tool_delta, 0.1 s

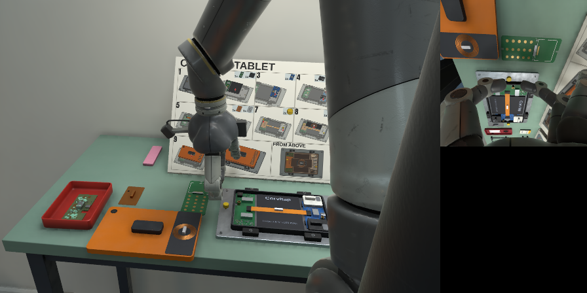R 7 419 629, 10 99 0, 10 -1 99, 26, tips 0 -26 158, 30 125 157, 0 23 160, -30 123 159. Base. Camera 476, 1 46 89, 100 -2 0

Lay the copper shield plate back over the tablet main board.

R555506495499496500499t500500500i500500500m500500500r500502498 B500500500
